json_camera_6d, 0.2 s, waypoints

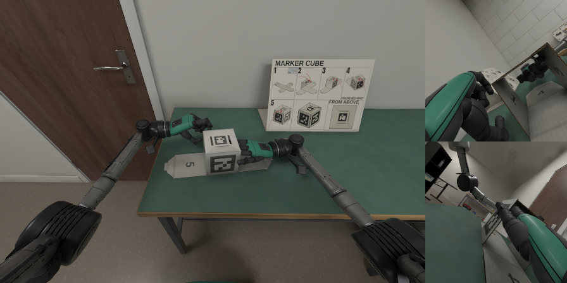R 83 88 556, -72 57 40, -68 -45 -58, 18, tips 56 104 74, 27 143 97, 4 130 119, -15 126 113, -36 116 93. L -21 -24 585, 78 36 51, -61 64 47, 28, tips 17 -18 106, 16 -77 107, 6 -44 75, -10 -40 67, -21 -39 60. Base. Head 0 34. Camera 1258, 0 -72 -69
{"right": {"position": [0.083, 0.088, 0.556], "rotation": [0.148, 0.684, -0.714, -0.679, -0.454, -0.576], "gripper": 0.018, "thumb": [0.056, 0.104, 0.074], "index": [0.027, 0.143, 0.097], "middle": [0.004, 0.130, 0.119], "ring": [-0.015, 0.126, 0.113], "little": [-0.036, 0.116, 0.093]}, "left": {"position": [-0.021, -0.024, 0.585], "rotation": [0.151, 0.678, -0.720, -0.606, 0.639, 0.474], "gripper": 0.028, "thumb": [0.017, -0.018, 0.106], "index": [0.016, -0.077, 0.107], "middle": [0.006, -0.044, 0.075], "ring": [-0.010, -0.040, 0.067], "little": [-0.021, -0.039, 0.060]}, "base": [0.000, 0.000, 0.000], "head": [0.001, 0.592]}

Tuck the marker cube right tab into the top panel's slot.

{"right": {"position": [0.084, 0.089, 0.550], "rotation": [0.149, 0.683, -0.715, -0.679, -0.455, -0.576], "gripper": 0.018, "thumb": [0.056, 0.104, 0.074], "index": [0.027, 0.143, 0.097], "middle": [0.004, 0.130, 0.119], "ring": [-0.015, 0.127, 0.113], "little": [-0.036, 0.116, 0.093]}, "left": {"position": [-0.022, -0.024, 0.585], "rotation": [0.151, 0.678, -0.720, -0.606, 0.638, 0.474], "gripper": 0.028, "thumb": [0.016, -0.018, 0.106], "index": [0.016, -0.077, 0.107], "middle": [0.005, -0.044, 0.074], "ring": [-0.010, -0.041, 0.066], "little": [-0.022, -0.039, 0.060]}, "base": [0.000, 0.000, 0.000], "head": [0.003, 0.592]}
